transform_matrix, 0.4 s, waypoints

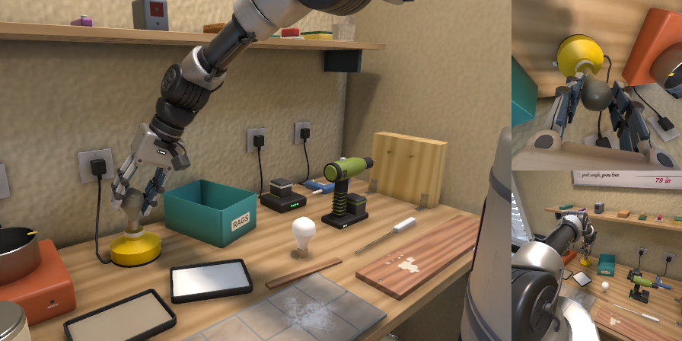R 712 305 130, 29 38 -88, 2 92 40, 50. Camera 2 511 404, 77 -57 -29, -59 -81 0
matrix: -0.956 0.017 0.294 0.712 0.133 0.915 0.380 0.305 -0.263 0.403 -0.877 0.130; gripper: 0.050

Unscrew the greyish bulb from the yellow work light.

matrix: -0.938 -0.202 0.280 0.712 -0.057 0.891 0.450 0.305 -0.341 0.406 -0.848 0.128; gripper: 0.048
